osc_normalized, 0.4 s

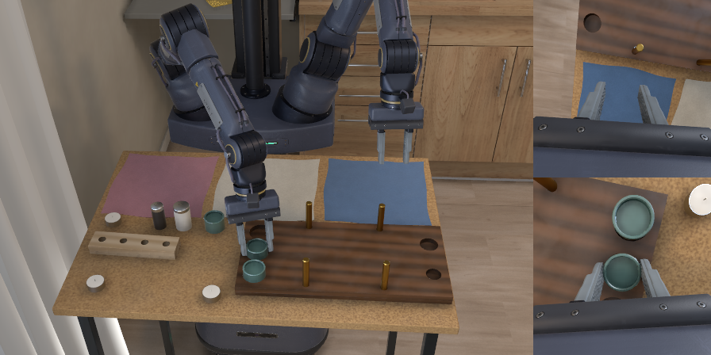R 607 69 42, 30 9 -95, 29 -96 0, 47. L 447 362 177, 25 2 -97, 8 -100 0, 43. Base. Camera 1626 215 1026, -79 -9 -61, -9 100 -3

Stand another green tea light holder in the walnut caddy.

[0.000, 0.000, 0.000, 0.000, 0.000, 0.000, -0.11, 0.000, 0.000, 0.000, 0.000, 0.000, 0.000, 0.22, 0.000, 0.000, 0.000]
